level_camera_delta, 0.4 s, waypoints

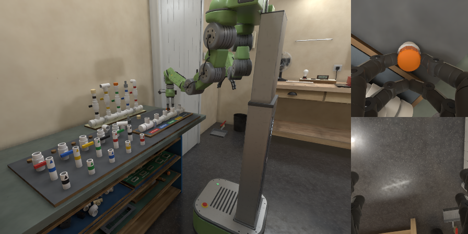R 453 253 1608, 0 100 0, -74 0 67, 126, tips 18 -74 147, 18 74 147, -18 74 147, -18 -74 147. L -45 359 1318, -1 100 0, -5 0 100, 22, tips 19 18 146, 18 -20 146, -18 -5 141, -18 5 141. Base. Camera 417, 0 31 95, 100 2 0

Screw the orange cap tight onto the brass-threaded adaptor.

R499500500500500500500m500500500 L500501499499500499488t500501500i500500500m500500500r500500500 B500500500
